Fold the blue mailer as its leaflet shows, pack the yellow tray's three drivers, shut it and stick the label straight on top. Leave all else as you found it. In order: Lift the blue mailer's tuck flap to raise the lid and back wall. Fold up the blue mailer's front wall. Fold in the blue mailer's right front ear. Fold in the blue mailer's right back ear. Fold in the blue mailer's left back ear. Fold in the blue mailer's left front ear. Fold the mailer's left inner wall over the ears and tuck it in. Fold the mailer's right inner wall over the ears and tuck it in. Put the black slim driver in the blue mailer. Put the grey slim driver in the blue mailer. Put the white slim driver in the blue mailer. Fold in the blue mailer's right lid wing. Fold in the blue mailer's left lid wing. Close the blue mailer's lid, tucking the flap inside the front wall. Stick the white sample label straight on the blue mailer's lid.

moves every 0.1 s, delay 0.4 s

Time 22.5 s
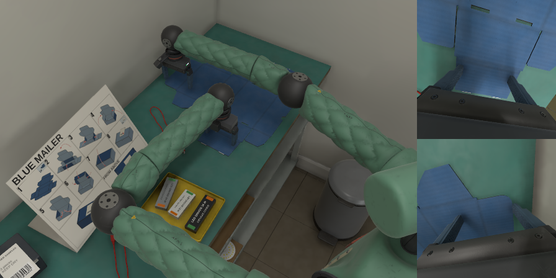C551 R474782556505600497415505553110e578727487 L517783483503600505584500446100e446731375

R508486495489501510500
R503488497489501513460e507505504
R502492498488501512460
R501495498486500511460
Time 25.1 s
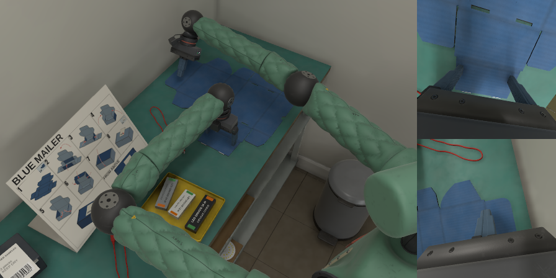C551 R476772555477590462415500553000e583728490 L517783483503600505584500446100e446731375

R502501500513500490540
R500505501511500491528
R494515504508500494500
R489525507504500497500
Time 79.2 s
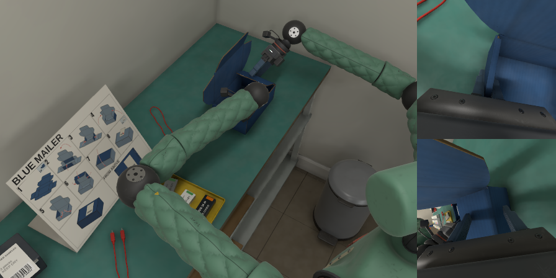C551 R549763544437572471542563566071e692747501 L521780501458587527554500584009e459729392

R499499499502500499495
R499503497507500496500
R498506496513500492495e494493503
R499508497516500491500e492491504
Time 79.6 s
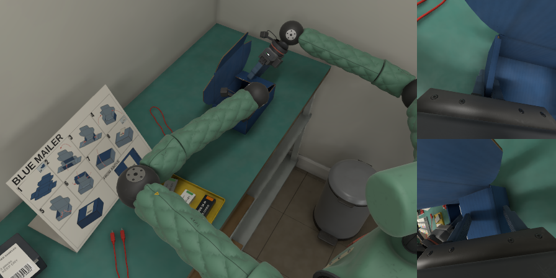C551 R548763543441578477545555570071e691745501 L521780501458587527554500584009e459729392

R500508499517500491495
R500510500518501492500
R500511500518501494491
R501510501517501495500
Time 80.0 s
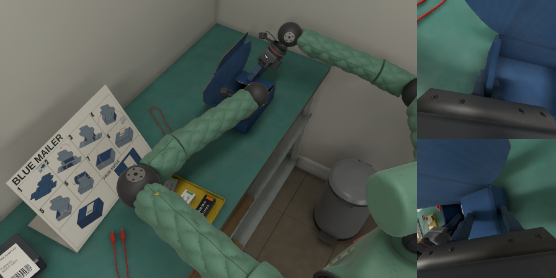C551 R547765543446583485548545575061e691743502 L521780501458587527554500584009e459729392

R500512501515501496492
R500512503511500498500
R500514503508500500490
R501514504506500502492
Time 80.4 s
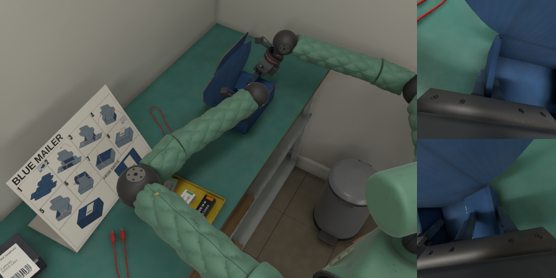C551 R547769543455589505552522582049e691740502 L521780501458587527554500584009e459729392

R500514503504500503491
R502509504
R503501505500500501482
R504497506
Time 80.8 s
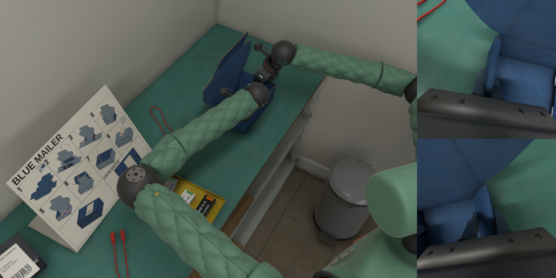C551 R548774545459588524554502584031e692741502 L521780501458587527554500584009e459729392

R503498505501500499490
R502499503501500499492
R500499501501500499494
R500500500501500499495
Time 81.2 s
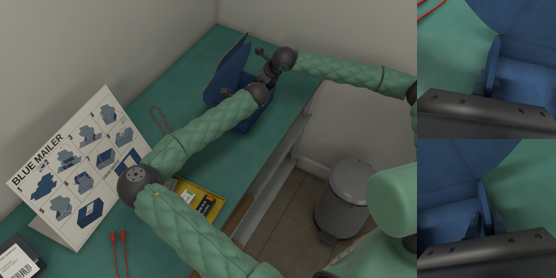C551 R548778546456586527554501584023e694743501 L521780501458587527554500584009e459729392

R500500499500500500500
hold
hold
R500500499500500500507
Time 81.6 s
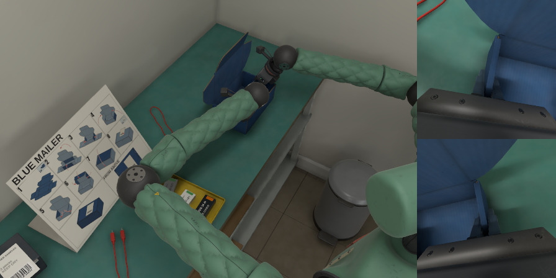C551 R549777548456586527553501585009e695743501 L521780501458587527554500584009e459729392

hold
hold
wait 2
R500506499500500500507
R500512499
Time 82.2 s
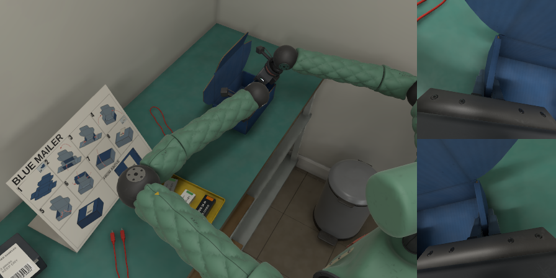C551 R549777548456586527553500585009e695743501 L521780501458587527554500584009e459729392

R500515499500500500507e497506500
R500514500e497505500
R499511500500500500507e497506500
R499512500e497507500
R499513500
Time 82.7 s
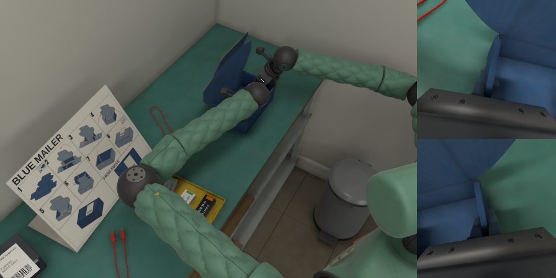C551 R549779548457586528553500585009e695743501 L521780501458587527554500584009e459729392

R499514500
R499515500
R498516500
R498516501
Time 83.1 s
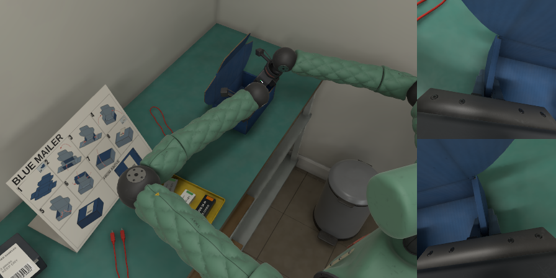C551 R550780548458586527553500585009e694743501 L521780501458587527554500584009e459729392

R498516501501500503500
hold
hold
hold
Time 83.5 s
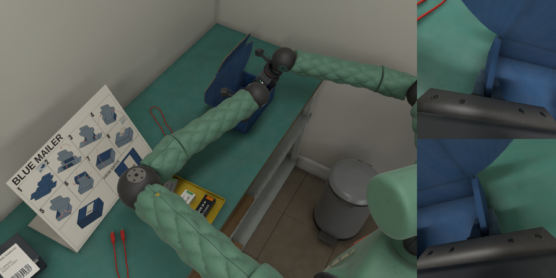C551 R550780547459587527553499585009e694743501 L521780501458587527554500584009e460729392

R498509501502500503510 L499501500501500502510
R498503501502500503515 L498499501501500502515
R498497501 L497497501
R499490500 L498493500
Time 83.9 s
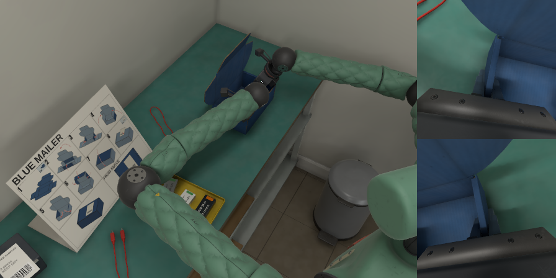C551 R550780547459587526553500585009e694743501 L521780501458587527554500584009e460729393

R507475494 L506479494
R516460487 L516462488
R522452484e517483496 L522453484e506479507
R521455486500499501504 L521456482500501500504
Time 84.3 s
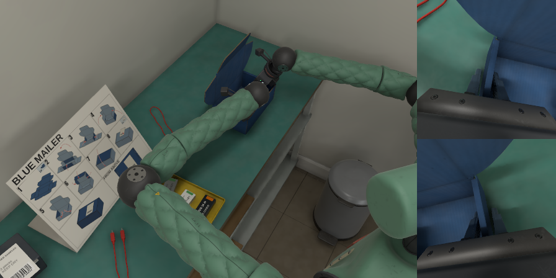C551 R550780548458587527554500584024e694743501 L520780501457586527554500584024e460729393

R511469497500493502500 L508474475498507500500
R500486507500485503507 L493491466496514499506
R495492512500482504500 L484500460496518499500
R495491512501482504503 L485500459496518499500e471502463
